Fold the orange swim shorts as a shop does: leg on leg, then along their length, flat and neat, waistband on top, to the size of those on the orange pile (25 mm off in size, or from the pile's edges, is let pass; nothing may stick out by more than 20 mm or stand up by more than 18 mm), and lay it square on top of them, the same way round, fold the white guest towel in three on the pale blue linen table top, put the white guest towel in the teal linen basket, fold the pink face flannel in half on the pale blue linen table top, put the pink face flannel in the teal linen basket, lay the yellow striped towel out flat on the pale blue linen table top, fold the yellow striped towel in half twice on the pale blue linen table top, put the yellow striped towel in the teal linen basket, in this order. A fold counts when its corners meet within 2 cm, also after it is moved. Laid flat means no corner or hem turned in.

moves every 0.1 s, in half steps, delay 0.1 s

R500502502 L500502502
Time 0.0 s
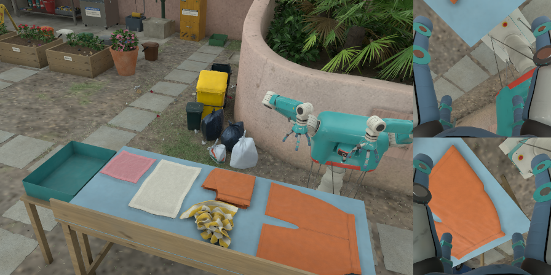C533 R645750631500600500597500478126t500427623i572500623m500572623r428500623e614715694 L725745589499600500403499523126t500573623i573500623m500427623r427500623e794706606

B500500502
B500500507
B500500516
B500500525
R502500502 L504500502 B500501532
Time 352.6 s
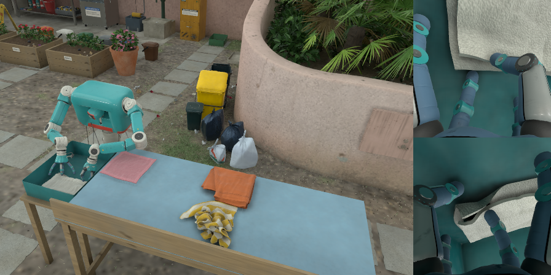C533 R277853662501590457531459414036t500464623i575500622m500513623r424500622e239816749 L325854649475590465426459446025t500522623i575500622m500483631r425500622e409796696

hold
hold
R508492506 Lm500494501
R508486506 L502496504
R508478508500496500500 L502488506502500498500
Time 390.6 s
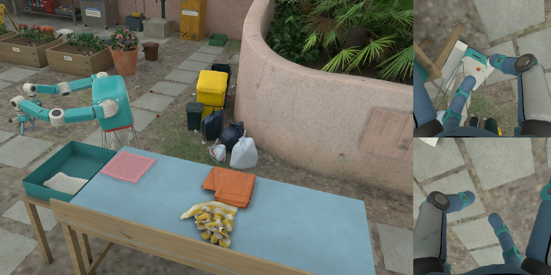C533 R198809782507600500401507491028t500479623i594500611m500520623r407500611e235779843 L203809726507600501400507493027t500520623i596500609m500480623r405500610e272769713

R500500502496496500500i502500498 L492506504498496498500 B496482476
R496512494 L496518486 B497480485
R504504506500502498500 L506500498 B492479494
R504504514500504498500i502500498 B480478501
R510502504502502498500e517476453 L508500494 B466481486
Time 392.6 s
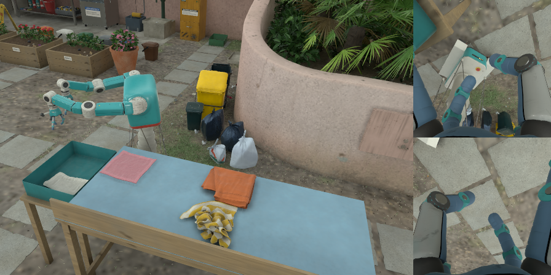C533 R248808803507600500400507499028t500479623i592500612m500520623r407500611e293778851 L249808746507600500400507498027t500520623i596500609m500480623r405500610e315768732

R502500500 B497492547
B497494551
B498496556
R502502500500498500500 B498498561
L506500500 B499500569
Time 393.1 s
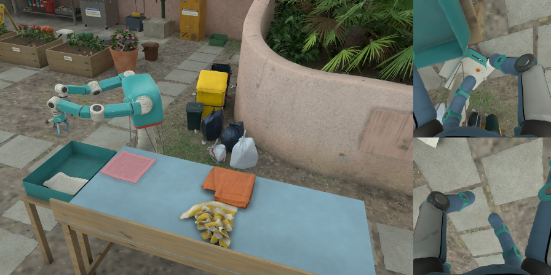C533 R254808780507600501402507481028t500479623i592500612m500520623r407500611e290777836 L265808724507600501402507480027t500520623i596500609m500480623r405500610e333768722

R518492499 B500503575
B502506584
L508502500 B505509588
L510502500 B507512588
B508515580
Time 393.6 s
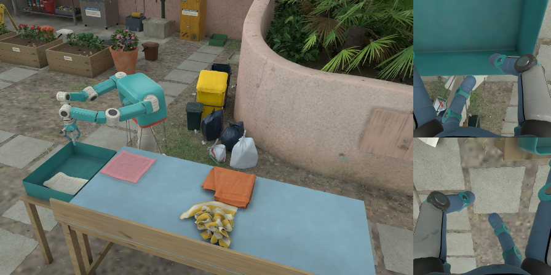C533 R271808748507600503411507454028t500479623i592500612m500520623r407500611e291778812 L297808697507600503411507454027t500520623i596500609m500480623r405500610e365769712

R506502506 B506520570
L504502504 B504524562
R486512496 L486512500 B502528555
L492512494 B501528563
R506498498 B499531561
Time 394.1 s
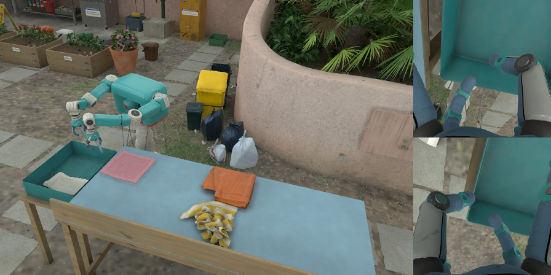C533 R299808715505600505431507428028t500479623i592500612m500520623r407500611e297777781 L340808675505600505431507428027t500520623i596500609m500480623r405500610e398769711

B498535555
L498502500 B498538555
B497540554
B497544543
B497547536
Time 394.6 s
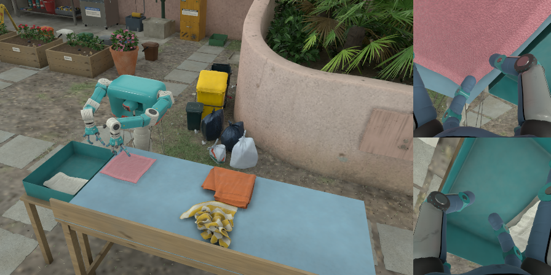C533 R329808694503600506452507412028t500479623i592500612m500520623r407500611e309777758 L380808667503600506453507412027t500520623i596500609m500480623r405500610e424768717

B497549533
B497551528
B498552532
B499552535
B501554524
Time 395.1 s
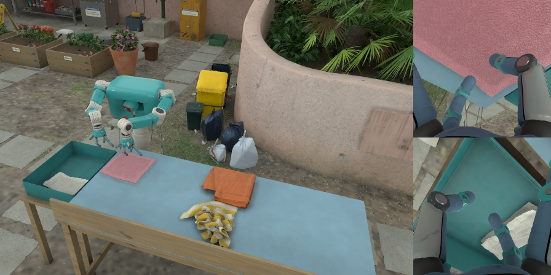C533 R343808689503600506463507408028t500479623i592500612m500520623r407500611e316777750 L396808668503600506463507407027t500520623i596500609m500480623r405500610e435768723

R496504500500502500500
R496500504 L496498504
hold
hold
hold
